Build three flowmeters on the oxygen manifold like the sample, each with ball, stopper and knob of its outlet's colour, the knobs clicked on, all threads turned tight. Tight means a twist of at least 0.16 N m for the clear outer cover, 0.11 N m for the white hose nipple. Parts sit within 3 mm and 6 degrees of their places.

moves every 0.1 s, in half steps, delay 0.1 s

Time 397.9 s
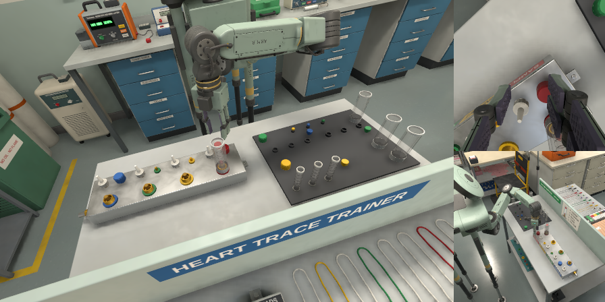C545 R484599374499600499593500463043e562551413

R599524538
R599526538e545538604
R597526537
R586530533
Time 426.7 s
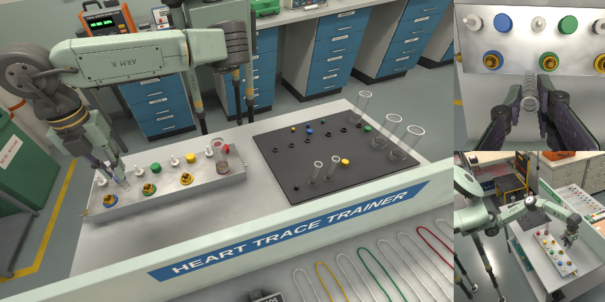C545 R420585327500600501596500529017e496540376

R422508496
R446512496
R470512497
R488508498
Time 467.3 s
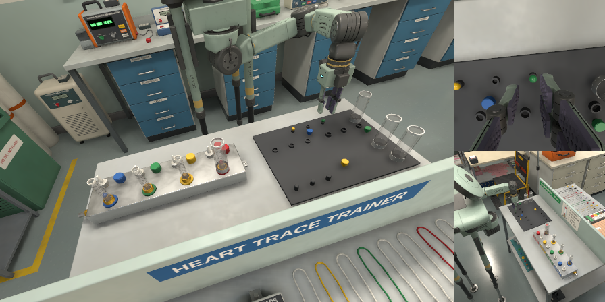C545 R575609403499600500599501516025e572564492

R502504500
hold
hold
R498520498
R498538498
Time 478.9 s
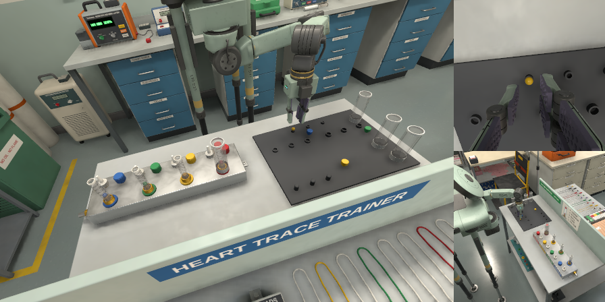C545 R547610395500600500599500516025e576566479

R498544500
R500538500
R500526500
R500518500
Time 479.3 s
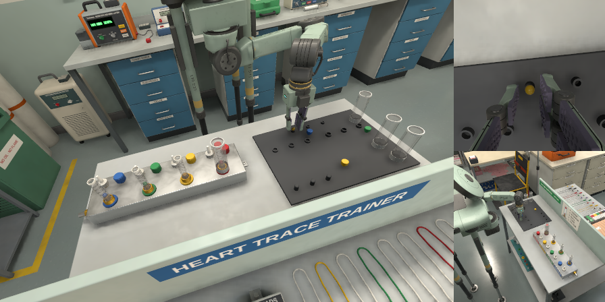C545 R546619395500600500599500516025e576570479

hold
hold
hold
R500500500500500500484
hold
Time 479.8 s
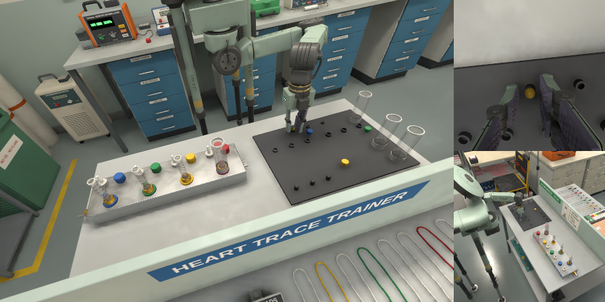C545 R546620395500600500599500516025e576572479

hold
hold
hold
hold
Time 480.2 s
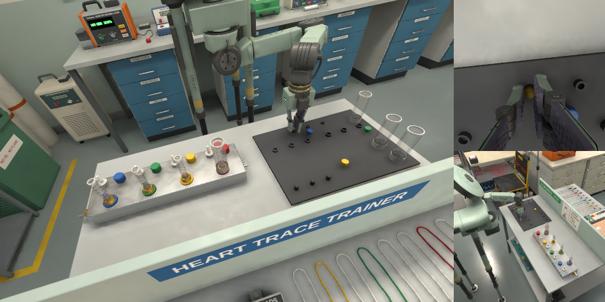C545 R546620395500600500599500516010e576572479

R500500500500500500497
hold
hold
hold
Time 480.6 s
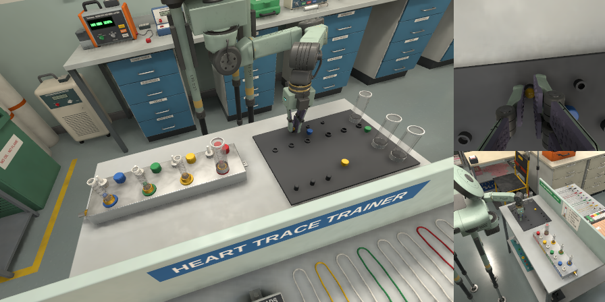C545 R546620395500600500599500516010e576572479

hold
R498486500
R492472497
R478454486
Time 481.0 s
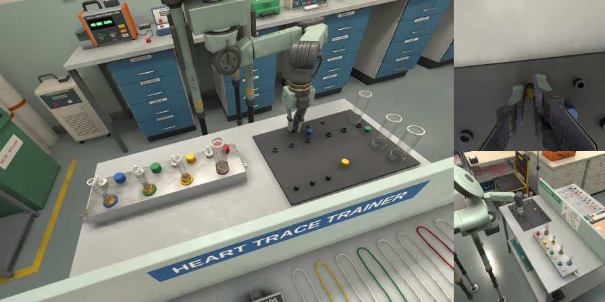C545 R546618395500600500599500516009e576571479

R460446474
R439442460
R424448454
R415450450
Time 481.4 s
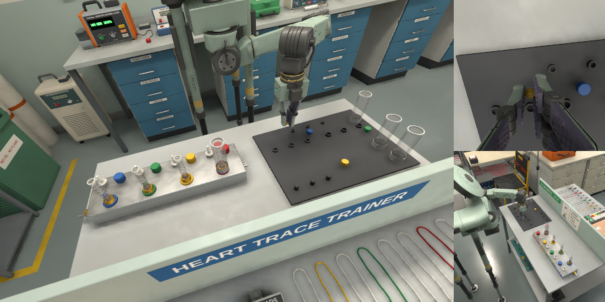C545 R536607388500600500599500516009e577564470

R413450448
R413450446e480442404
R415452448
R415452448
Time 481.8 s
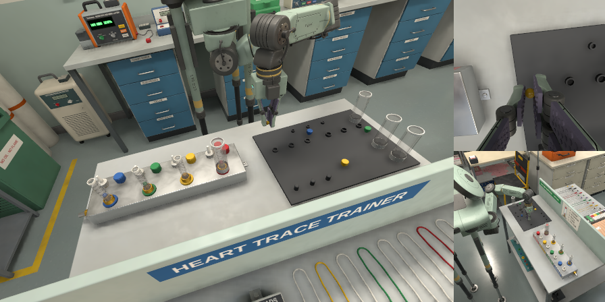C545 R518597378501600500599499516009e575552449

R415452448
R413450446
R413450446
R413456446e445474411
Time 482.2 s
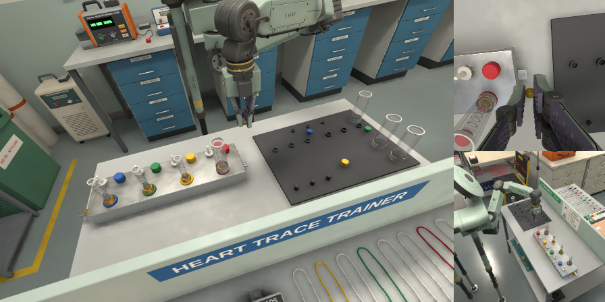C545 R502588368501600500599499516009e566542430

R411464446e442492404
R409478446
R408490443
R406500443
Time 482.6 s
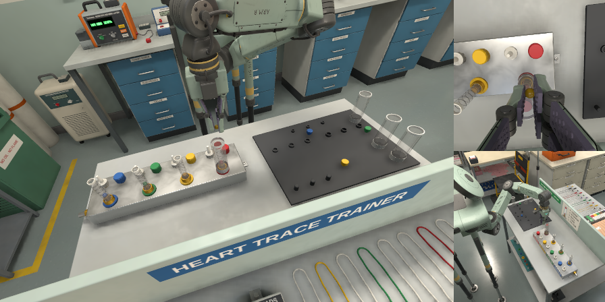C545 R481580355500600500599500516009e554538410

R408506443e426518416
R413512446e431528423
R426518454
R452518470
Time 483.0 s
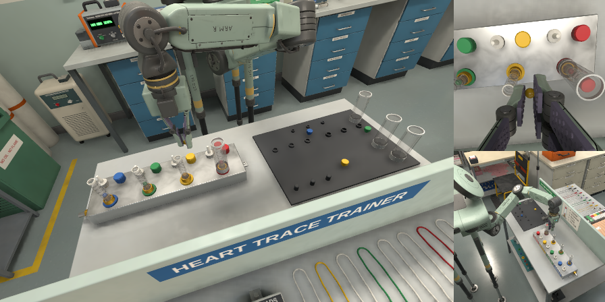C545 R462581344500600501599499516009e538540393

R474518484
R493512493
R498504498
hold
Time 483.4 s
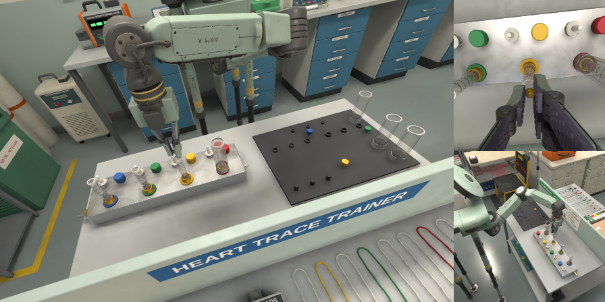C545 R457584340500600500599500516009e532541388

hold
R500512498
R500522498
R500522498
R502514500
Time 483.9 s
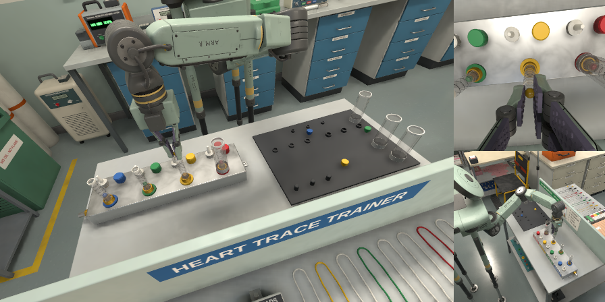C545 R457586340500600500599500516009e532542388

hold
R500502500
hold
hold
R500500500500500500511
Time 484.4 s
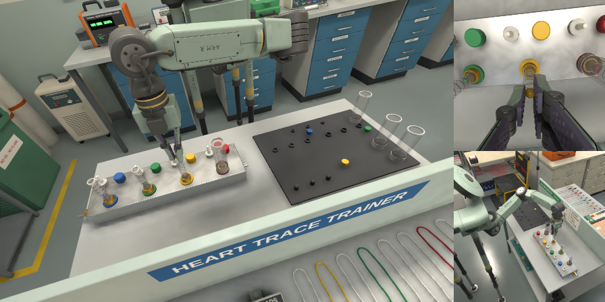C545 R457588340500600500599500516009e533543388

hold
hold
hold
hold
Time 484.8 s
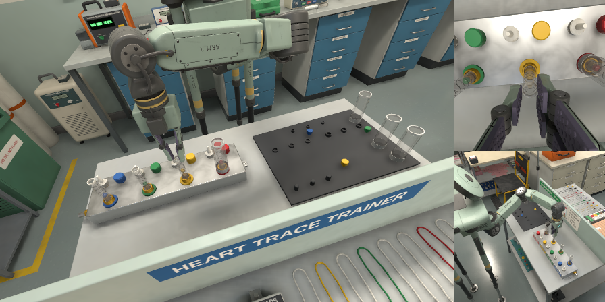C545 R457588340500600500599500516017e533543388

hold
hold
hold
hold
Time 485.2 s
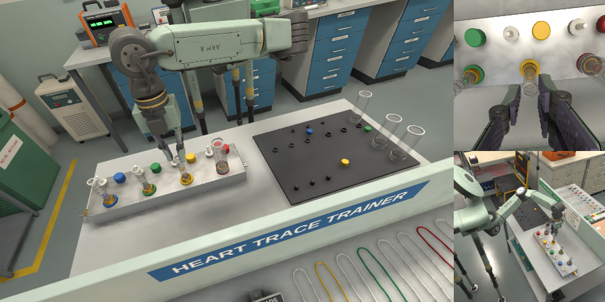C545 R457588340500600500599500516020e533543388

hold
hold
hold
hold
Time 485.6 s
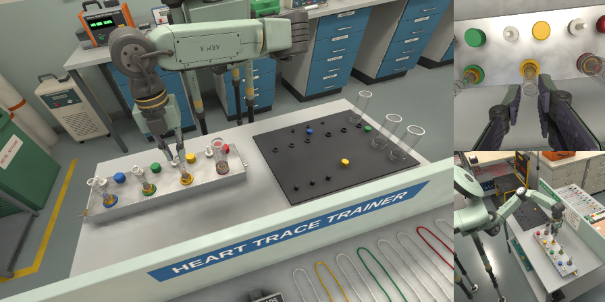C545 R457588340500600500599500516020e533543388

hold
R508490503
R519480509500500500513
R541468521
R564462530
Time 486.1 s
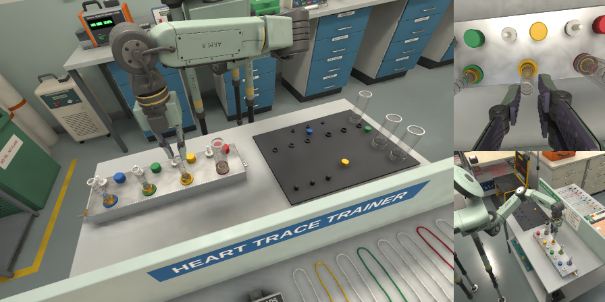C545 R459586341500600500599500516021e534542389

R585468541502502500500
R598478547
R602492548
R606500551500502500500
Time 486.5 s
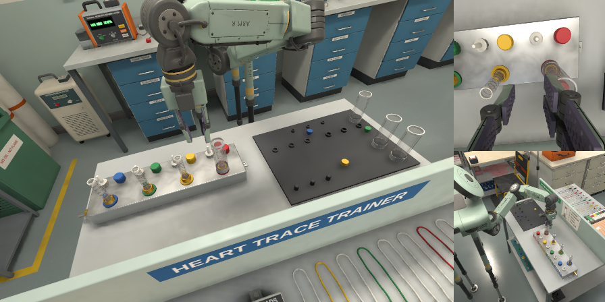C545 R475580349500600500599500515033e547541400

R606510551
R604520550e566528583
R602530548502502498500e558514596
R598538547e549506603
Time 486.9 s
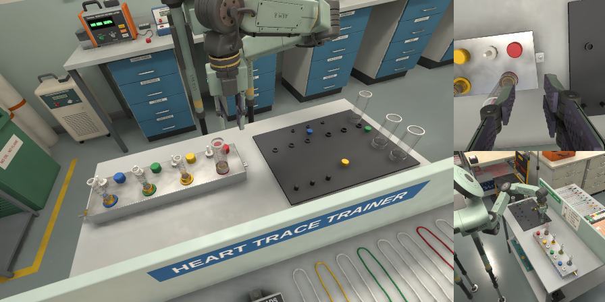C545 R494580358499600499599501515033e562547417

R598542547e545520600
R596542547e537520601
R598544547e530514608
R596542547500502498500e523522599
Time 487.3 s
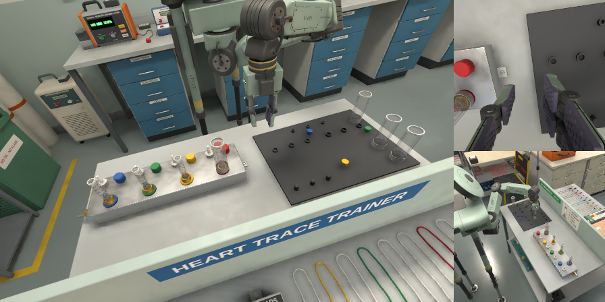C545 R518590369500600500599500514033e572550438

R598542547e518530594
R598542547502502500500e507514598
R598542547e502512595
R594542545e501526583
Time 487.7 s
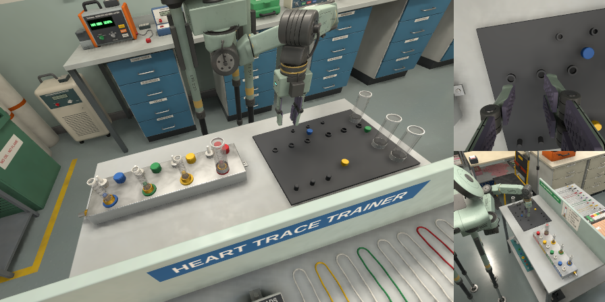C545 R538599379500600500599500512034e576555460

R587544540500502498500
R574544534
R549538524
R526528514
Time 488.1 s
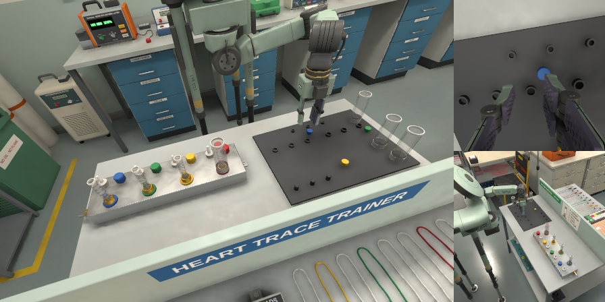C545 R554607387500600500599500511033e576561475

R510516503
hold
hold
hold
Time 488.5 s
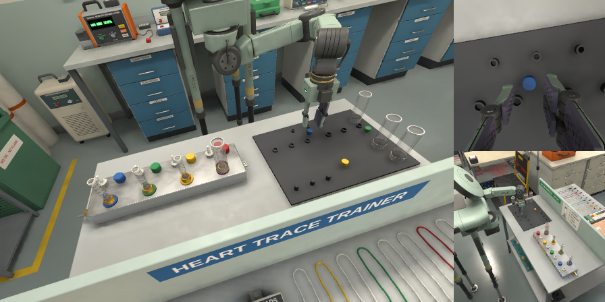C545 R560612390500600500599500511033e576564477

R498514500
R498528500
R500534500
R500530502
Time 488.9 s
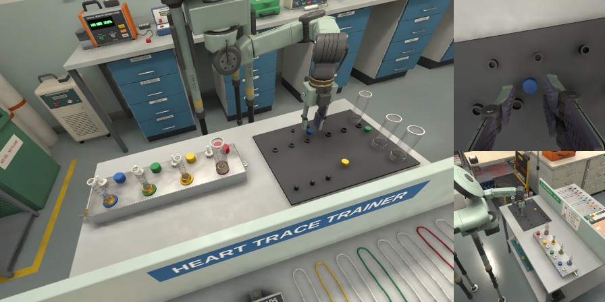C545 R559615389500600500599500511033e576565477

R500522502
R500514500
hold
hold
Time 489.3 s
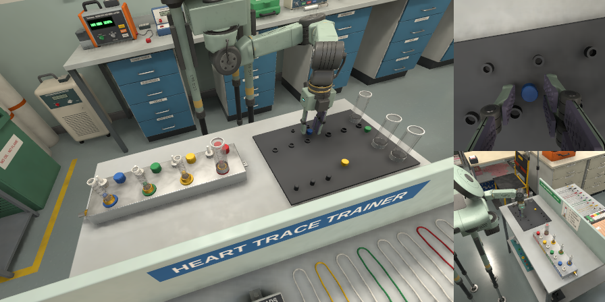C545 R559620390500600500599500511033e576568478

R500500500500500500477
hold
hold
hold
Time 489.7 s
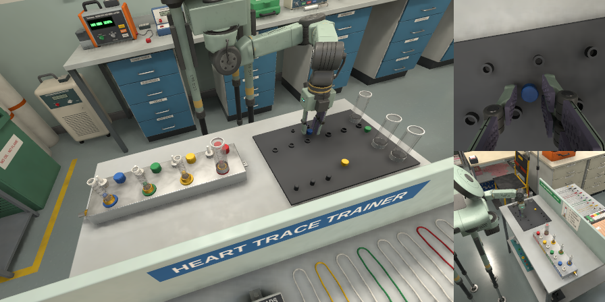C545 R559620390500600500599500511026e576568478

hold
hold
hold
hold
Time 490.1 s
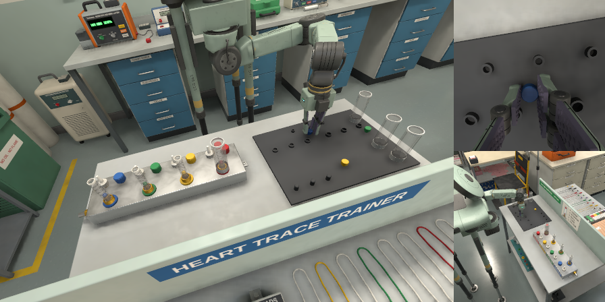C545 R559620390500600500599500511018e576568478

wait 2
R496488497
R488474496
R472458488
R450448480
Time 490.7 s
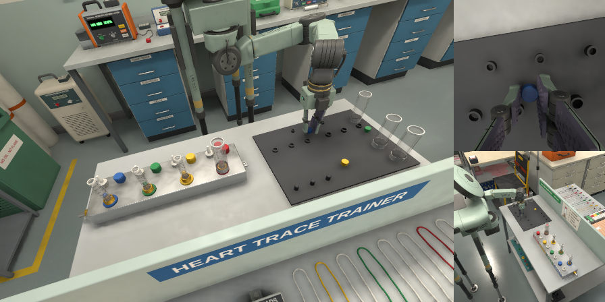C545 R558617389500600500599500511018e576567477

R428446471
R410448464
R403452459
R403452459e490452420
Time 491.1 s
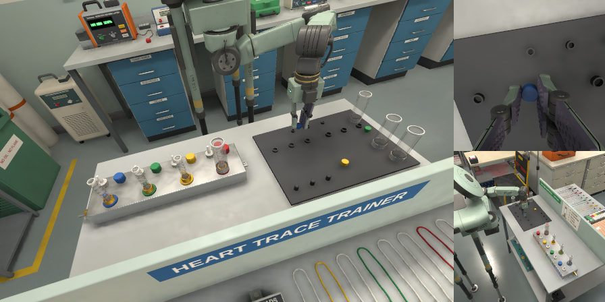C545 R545606384501600500599499511018e577559467

R405454461e486450423
R403452461e480452420
R405454461e474454417
R405454459e468454418
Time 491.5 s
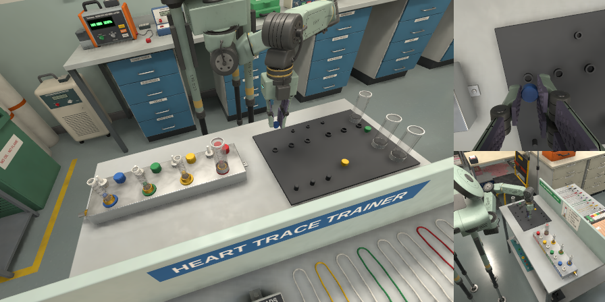C545 R527597376501600500599499511018e573548449

R403452459e462454417
R403454461e461474409
R403454461e458488403
R405456459
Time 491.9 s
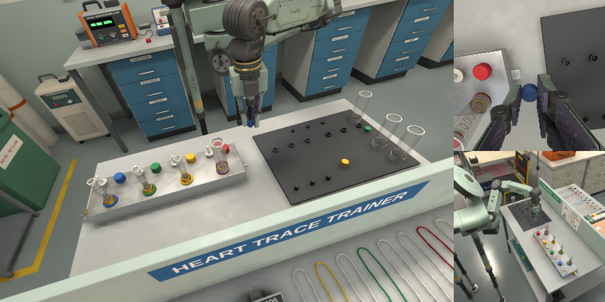C545 R504586367501600501599499511018e566539431

R401460459e443488408
R401468461e439498408
R399482458
R399492458
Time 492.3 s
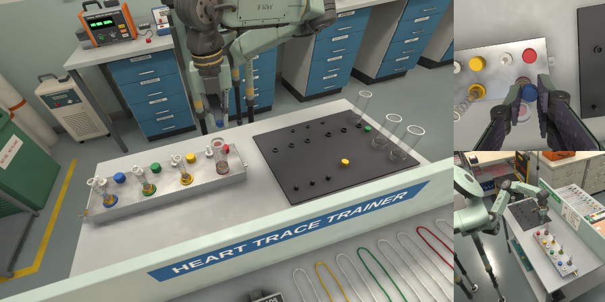C545 R483578358501600501599499511018e554537411

R393498457498500502500e422510415
R396502456e419518419
R396506456e414510430
R394506455e406498441
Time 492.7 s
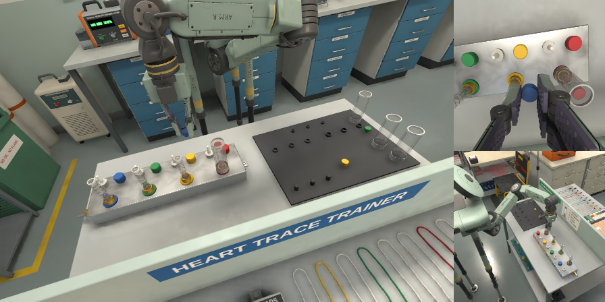C545 R462577350500600501599500511018e537538394

R393504457
R394504455
R394506455
R394506453
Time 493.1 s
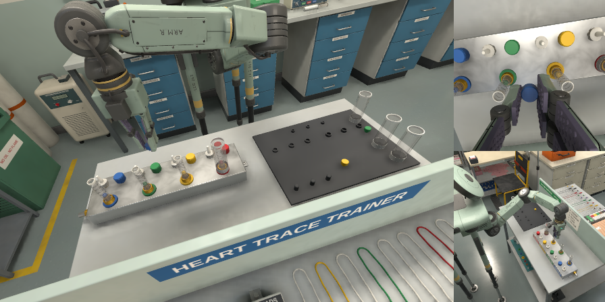C545 R439578341500600501599500511018e516538382

R396504454
R397506456
R405510459
R418514465
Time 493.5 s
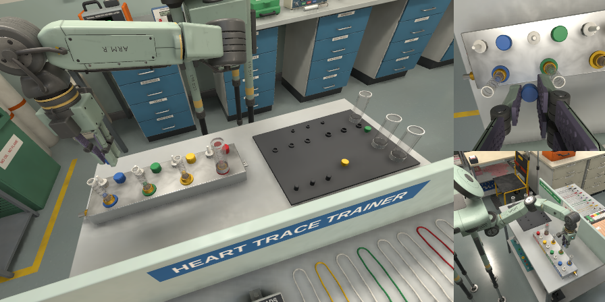C545 R417579331500600501599500511018e492540376

R447516476
R472516484
R491510491
hold
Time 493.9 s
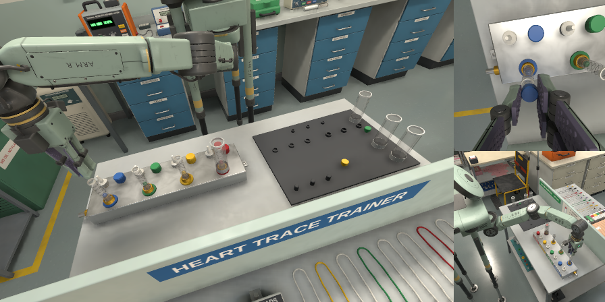C545 R405582326500600500599500511018e477543376

hold
hold
R500510500
R500520500
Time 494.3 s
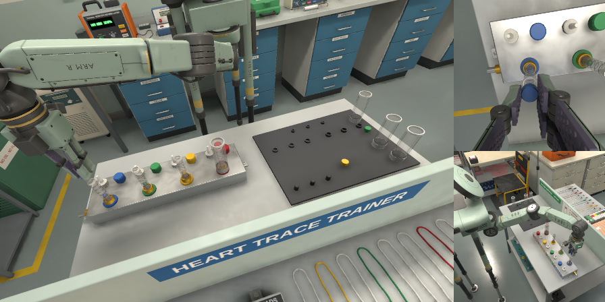C545 R404582326500600500599500511018e476544376

R502522500
R502518500
R500514500
R500512498
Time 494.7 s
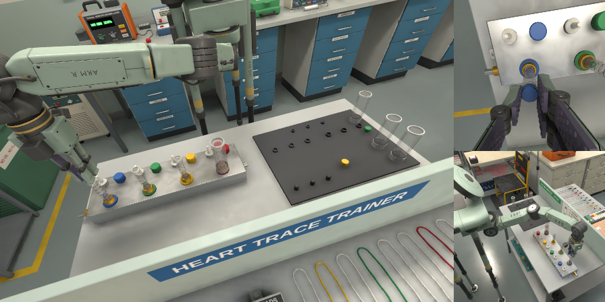C545 R404586326500600500599500511018e478545375

R500516498
R500520498
R500524498
R500526498
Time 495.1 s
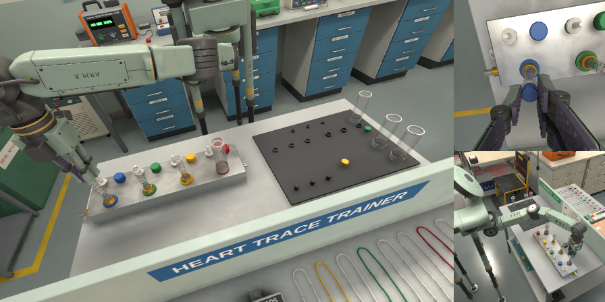C545 R404587326500600499599500511018e478546375

hold
R500520498
R500512498
R500504498
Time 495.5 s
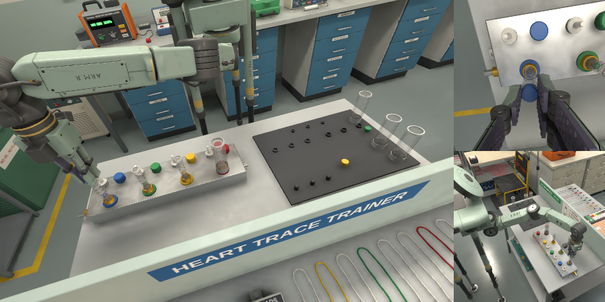C545 R404588326499600499599501511018e479546374

R500502500
hold
hold
hold
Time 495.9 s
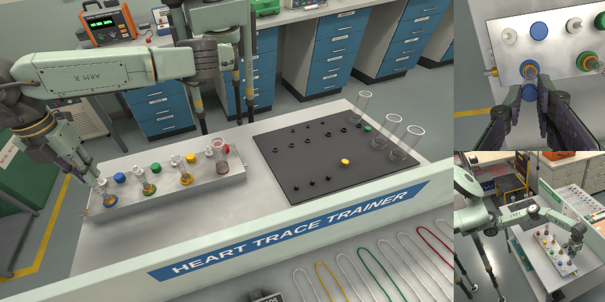C545 R404588326500600500599500511018e478546374

R500502500502500500511
hold
hold
hold
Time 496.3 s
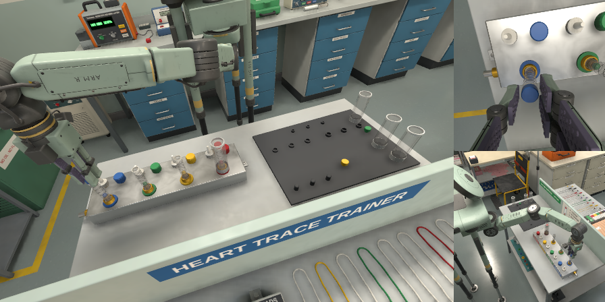C545 R404588326500600500599500511028e478546374

hold
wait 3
R502486500
R508472501
R525462510498496500500
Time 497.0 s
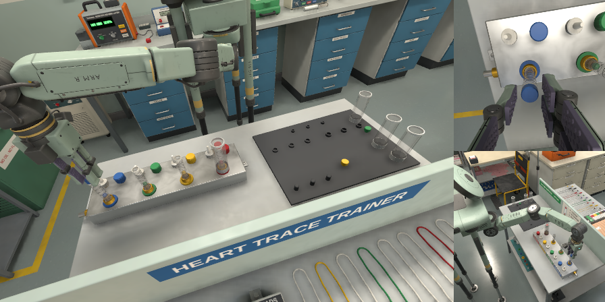C545 R404587326500600500599500511029e478546375

R544462517498492500521
R569472527500488500500
R588484534502484500500
R601496538502482498500e612480519
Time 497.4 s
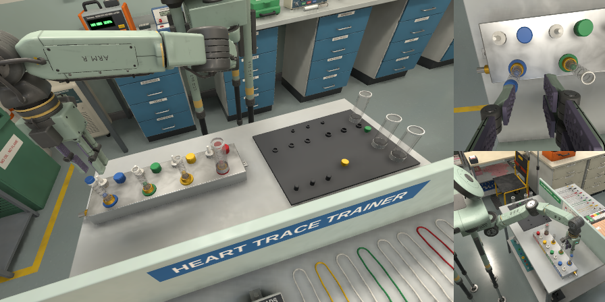C545 R413580329500600499599501517036e488541376

R603502540502482498500e611480527
R603502542502482500500
R603502540502480500500
R607502541502480500500
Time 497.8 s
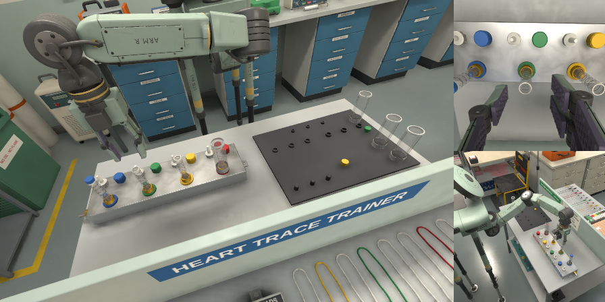C545 R434579338500600499596500529050e512537381

R605502540502480498500e597520537
R603502540502482498500e593530539
R605504540502482498500
R605502540502482500500
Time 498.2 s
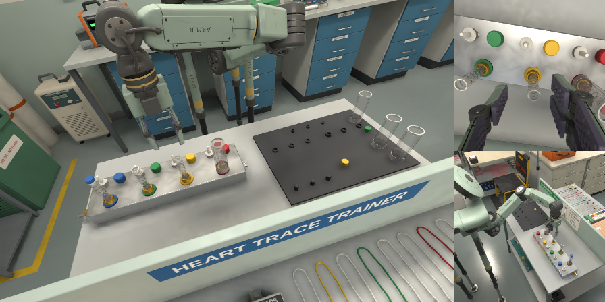C545 R453580345500600499591501541050e533540390

R607502541502480500500
R603502540502480500500
R603502540502482498500e571506578
R603502540502482498500e564496587
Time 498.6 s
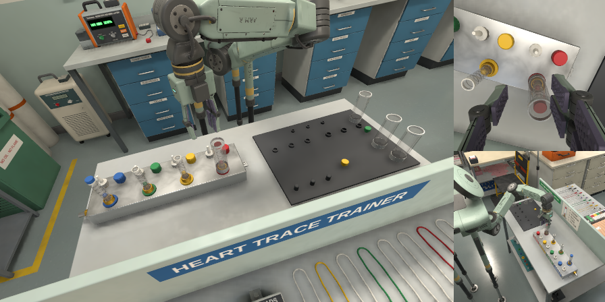C545 R478580355499600499584501555050e551542404

R605504540502482498500e561502592
R603504540500482500500e555514589
R605506540500480500500e551522591
R603506538502480498500
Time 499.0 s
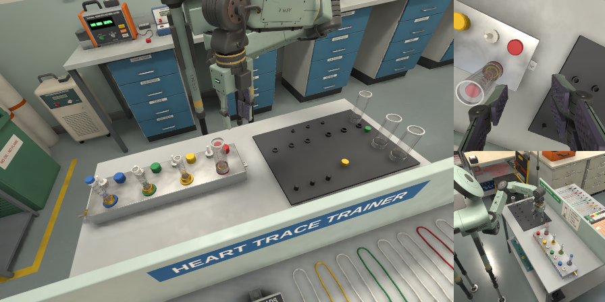C545 R500581363500600499576501565050e564543423

R605508540502482498500
R603506538502482500500e527512591
R603506540500482500500e518502596
R601506540500482498500e507482602
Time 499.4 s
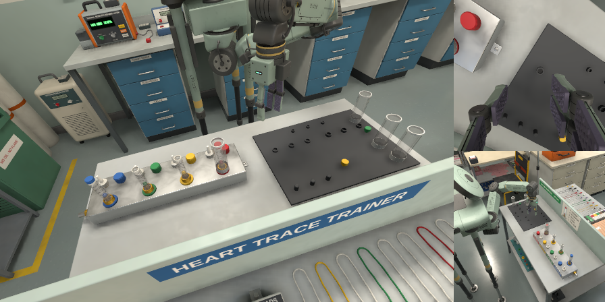C545 R522582372499600500566501575050e572548442

R603506540500482498500e502488593
R605506540502480498500e502504581
R605508540500480500500e501514573
R601508540500482500500e489490573
